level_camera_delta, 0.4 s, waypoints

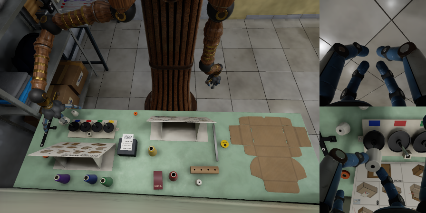R -709 1027 461, -5 100 -4, 67 1 -74, 29, tips 0 -25 179, 123 0 173, 0 24 179, -123 0 173. L 487 1550 1059, 0 100 0, -100 0 6, 30, tips 0 24 178, 25 0 179, 0 -25 179, -25 0 179. Base. Camera 1975, -4 89 46, 100 5 0

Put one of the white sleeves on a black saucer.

R499513500500500501485t500504498i500500500m500494497r500500500 L500500500500500500501t500501500i500500500r500500500 B500500500
